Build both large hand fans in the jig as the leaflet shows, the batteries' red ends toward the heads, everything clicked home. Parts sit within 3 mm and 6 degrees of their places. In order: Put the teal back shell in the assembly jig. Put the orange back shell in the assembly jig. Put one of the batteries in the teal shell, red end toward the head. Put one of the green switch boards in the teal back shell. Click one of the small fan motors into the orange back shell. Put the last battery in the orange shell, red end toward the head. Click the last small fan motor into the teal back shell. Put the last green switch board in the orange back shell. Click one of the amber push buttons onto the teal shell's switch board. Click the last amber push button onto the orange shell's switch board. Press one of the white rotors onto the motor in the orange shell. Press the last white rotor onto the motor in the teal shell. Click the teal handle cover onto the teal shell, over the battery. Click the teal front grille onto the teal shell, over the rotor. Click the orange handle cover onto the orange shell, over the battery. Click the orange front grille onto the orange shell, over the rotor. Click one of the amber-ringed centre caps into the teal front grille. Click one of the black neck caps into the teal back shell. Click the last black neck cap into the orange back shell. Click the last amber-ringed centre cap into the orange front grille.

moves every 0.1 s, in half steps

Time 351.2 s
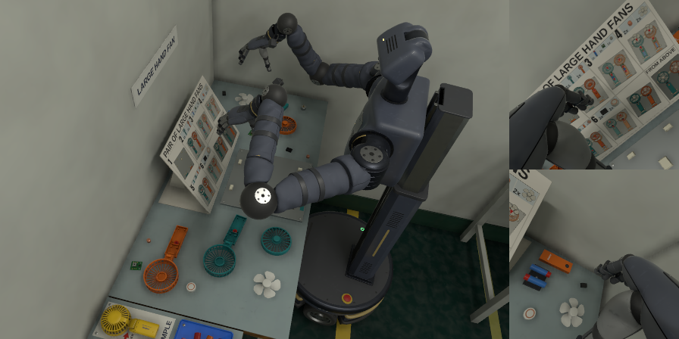C550 R517731574500600500406500535096t515488623i521606624m504606625r487607622l472604602e586745585 L504728476500600500594500465096t515512623i521394624m504394625r487393622l472396602e517702390

hold
R500494500 L500494500
R500480500e500482500 L500480500e500482500
R500464500e500464500 L500464500e500464500
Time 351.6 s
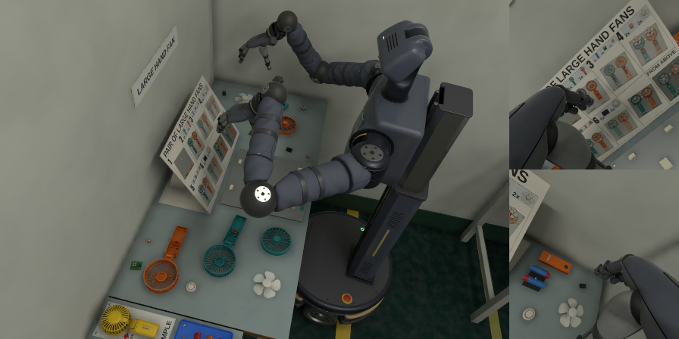C550 R517729575500600500406500535096t515488623i521606624m504606625r487607622l472604602e585743585 L504726476500600500594500465096t515512623i521394624m504394625r487393622l472396602e517701390

R502454499e498456501 L502454499e500456500
R502452499e496456501 L502454499e501458502
R500458500e498458501 L500458500e500460500
R500464500e502462499 L500462500e500462500
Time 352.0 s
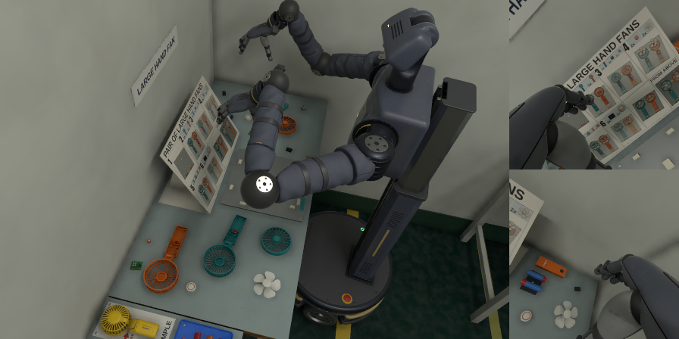C550 R517718575500600500406500535096t515488623i521606624m504606625r487607622l472604602e585733585 L504715476500600500594500465096t515512623i521394624m504394625r487393622l472396602e517691391

R500474500e508470498 L500472500e501466498
R500488500
hold
hold
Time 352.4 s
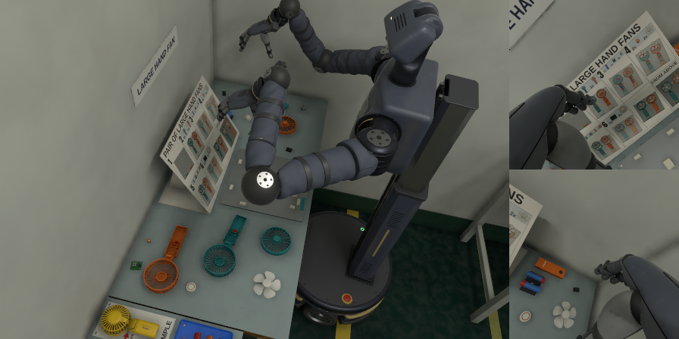C550 R517715574500600500406500535096t515488623i521606624m504606625r487607622l472604602e586729585 L504712476500600500594500465096t515512623i521394624m504394625r487393622l472396602e517687390

hold
hold
hold
L502500499
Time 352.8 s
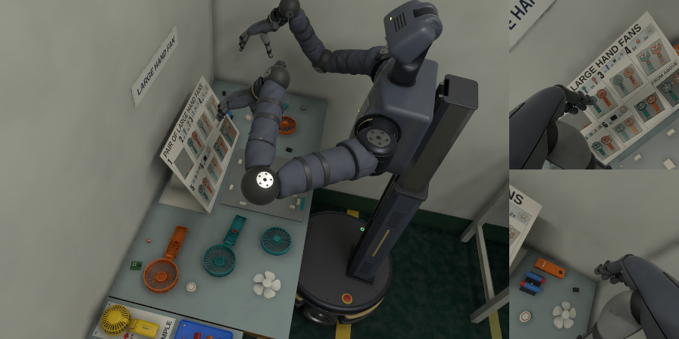C550 R517715575500600500406500535096t515488623i521606624m504606625r487607622l472604602e586729585 L504712476500600500594500465096t515512623i521394624m504394625r487393622l472396602e517687390

L501506502500502500500
L500512506500504500500e497518503
Re500500500 L500516508501506502500e496532507
L503520510501508502500e497540511
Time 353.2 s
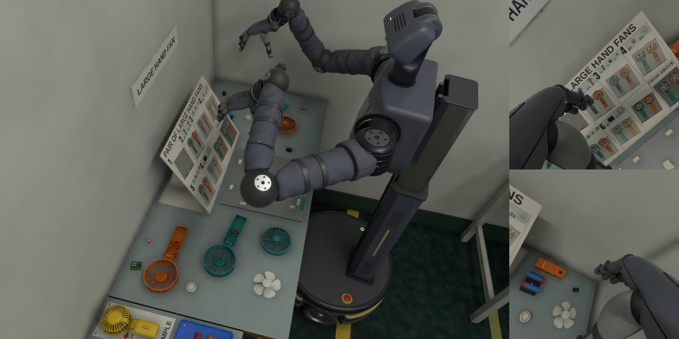C550 R517715575500600500406500535096t515488623i521606624m504606625r487607622l472604602e585729585 L504714477500600500593500462096t515512623i521394624m504394625r487393622l472396602e517691391

L503526512502510501500e500544508
L504530513502510501500e501554510
L503534512502510501500e505564509
L505538509502508501500e509570510
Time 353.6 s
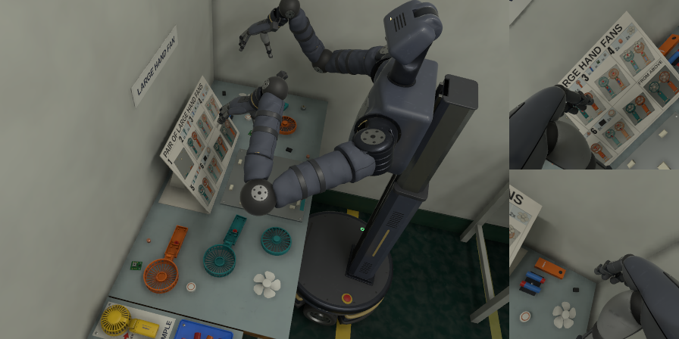C550 R517715575500600500406500535096t515488623i521606624m504606625r487607622l472604602e586729585 L505722480499600502589502455096t515512623i521394624m504394625r487393622l472396602e517702393

L504540507504506501500e515574508
L503542503504506501500e521578509
L504544499504504501500e528580504
L503546495504502501500e536580502
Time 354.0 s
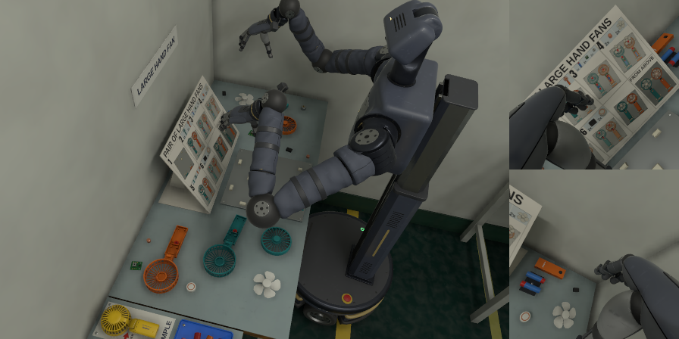C550 R517715575500600500406500535096t515488623i521606624m504606625r487607622l472604602e586729585 L506732481498600505588504452096t515512623i521394624m504394625r487393622l472396602e522720395

L503548489e542580501
L503548482502498499500e548578499
L502548477500494500500e551572496
L502548470498492501500e555564495
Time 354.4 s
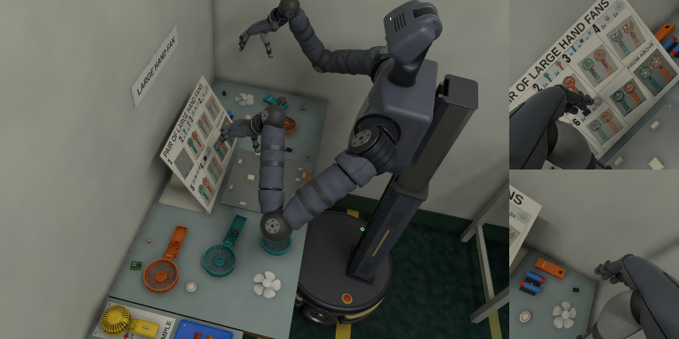C550 R517715575500600500406500535096t515488623i521606624m504606625r487607622l472604602e586729585 L506742477498600506589504454096t515512623i521394624m504394625r487393622l472396602e532737394

L503548466498492499500e558558492
L505546465498492499500e558552492
L505542465496490499500e554544493
L505538465494490500500e550536494
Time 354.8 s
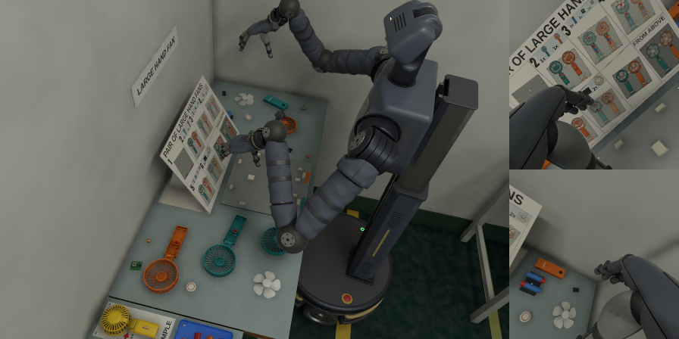C550 R517715575500600500406500535096t515488623i521606624m504606625r487607622l472604602e586729585 L507752469499600504592502460096t515512623i521394624m504394625r487393622l472396602e545748392

L506532469494492500500e544528494
L507526473495494497500e536522494
L504520478495496497500e528516496
L502514485498496499500e518510497
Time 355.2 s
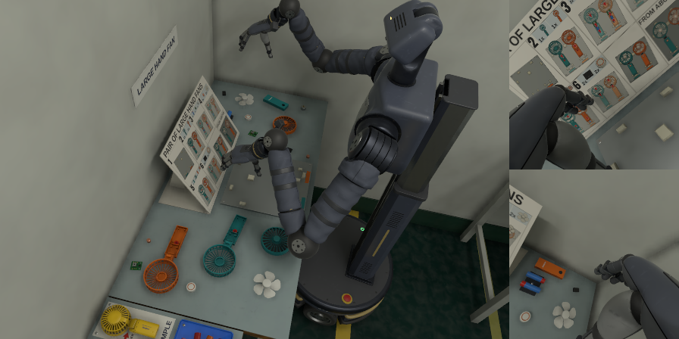C550 R517715575500600500406500535096t515488623i521606624m504606625r487607622l472604602e586729585 L508758463500600500593500464096t515512623i521394624m504394625r487393622l472396602e553753391

L502508493e510506497
L501502498
hold
hold
B498500502
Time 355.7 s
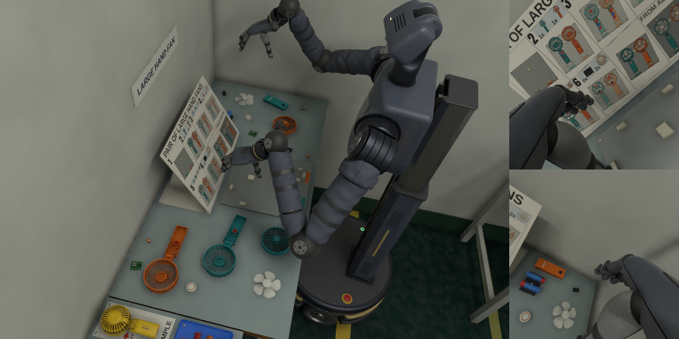C550 R517715575500600500406500535096t515488623i521606624m504606625r487607622l472604602e586729585 L508758462500600500594500465096t515512623i521394624m504394625r487393622l472396602e554754390

B491500511
B480500524
R505496495 B468499539
L509496493501500502500 B457498551
